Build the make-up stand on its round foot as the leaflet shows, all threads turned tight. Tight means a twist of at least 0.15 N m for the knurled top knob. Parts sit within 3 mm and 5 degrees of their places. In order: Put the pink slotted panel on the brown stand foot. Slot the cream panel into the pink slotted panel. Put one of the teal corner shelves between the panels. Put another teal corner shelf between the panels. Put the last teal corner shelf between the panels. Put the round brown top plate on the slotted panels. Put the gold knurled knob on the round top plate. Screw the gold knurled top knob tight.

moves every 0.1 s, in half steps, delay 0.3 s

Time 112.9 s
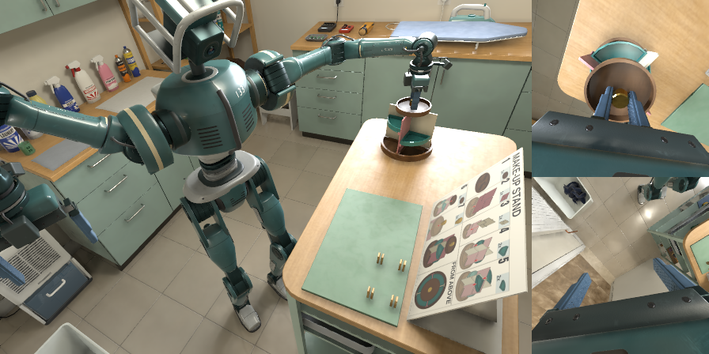C541 R396602326500600501579499561110e352552387 L612655501500600500469500405026e548609539

L500500500500608500500
L500500500500608500500
L500500500500608500500
L500500500500608500500e498506499
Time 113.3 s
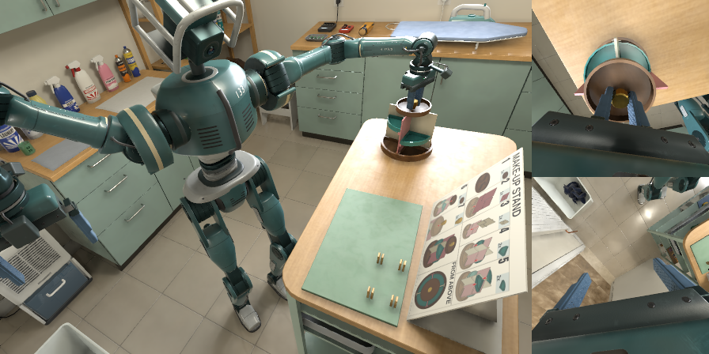C541 R396602326500600501579499561110e352552387 L612655501500600500409500458026e548609539

L500500500500606500500
L500500500500606500500
L500500500500608500500
L500500500500608500500
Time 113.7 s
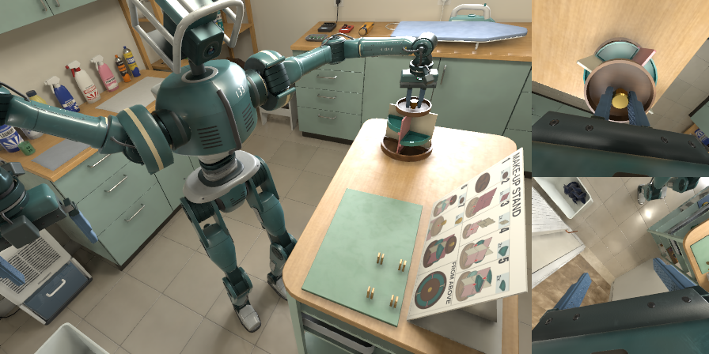C541 R396602326500600501579499561110e352552387 L612655501500600500408500539026e548609539

L500500500500606500500e501504498
L500500500500606500500
L500500500500600500500
L500500500500562500500
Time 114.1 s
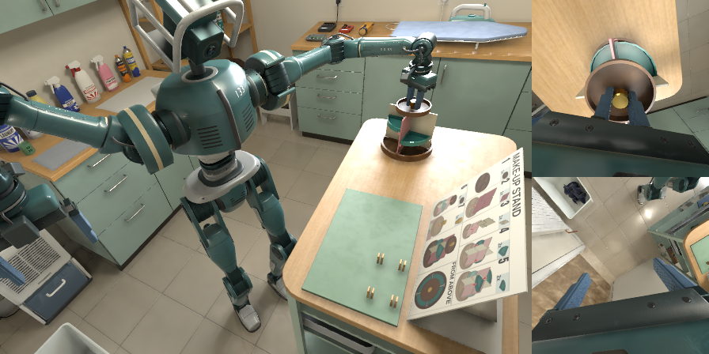C541 R396602326500600501579499561110e352552387 L612655501501600500466500594026e548609540

L500500500500522500500
hold
hold
L500500500500498500510
